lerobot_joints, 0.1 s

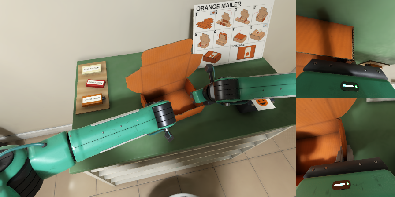R joints 71 50 -93 114 -141 68 -105, 603 -217 37, 54 1 -84, 1 -100 0, 9. L joints 75 20 -99 102 -139 79 -88, 599 8 22, 52 1 -85, -2 100 0, 10. Torso joints 660. Base. Camera 300 123 612, 52 -20 -83, -37 -93 -1
{"right_j1.pos": 70.6, "right_j2.pos": 49.9, "right_j3.pos": -93.0, "right_j4.pos": 114.3, "right_j5.pos": -141.2, "right_j6.pos": 67.7, "right_j7.pos": -104.8, "right_grip.pos": 8, "left_j1.pos": 74.7, "left_j2.pos": 19.6, "left_j3.pos": -99.3, "left_j4.pos": 101.7, "left_j5.pos": -139.3, "left_j6.pos": 78.8, "left_j7.pos": -87.6, "left_grip.pos": 9, "t1.pos": 660.2, "forward.pos": 0.0, "left.pos": 0.0, "turn_left.pos": 0.0}

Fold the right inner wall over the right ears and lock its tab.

{"right_j1.pos": 69.0, "right_j2.pos": 49.1, "right_j3.pos": -93.9, "right_j4.pos": 112.4, "right_j5.pos": -142.9, "right_j6.pos": 66.5, "right_j7.pos": -104.3, "right_grip.pos": 8, "left_j1.pos": 74.5, "left_j2.pos": 19.5, "left_j3.pos": -99.9, "left_j4.pos": 101.8, "left_j5.pos": -140.8, "left_j6.pos": 78.7, "left_j7.pos": -87.0, "left_grip.pos": 8, "t1.pos": 658.7, "forward.pos": 0.0, "left.pos": 0.1, "turn_left.pos": 0.0}
